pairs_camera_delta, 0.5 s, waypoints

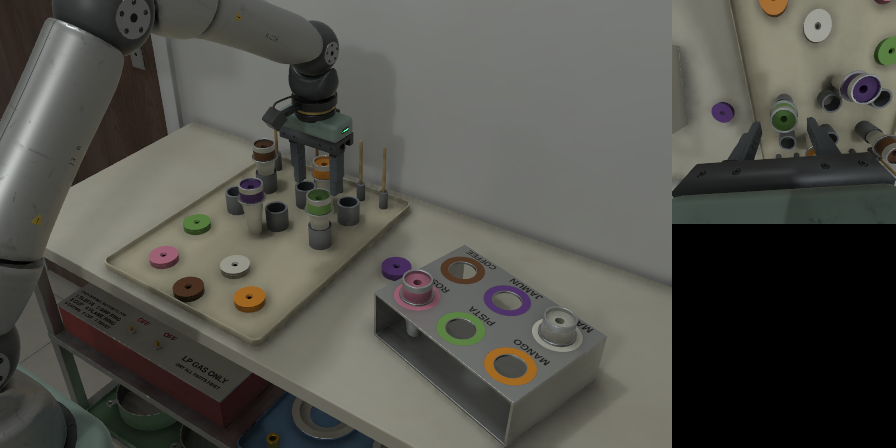R -29 -71 1155, 2 82 57, -81 -32 49, 62. Base. Camera 735, -2 -82 -57

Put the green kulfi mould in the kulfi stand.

position x=+1 y=+28 z=+19 | base forward=+0 left=+0 turn_left=+0.0
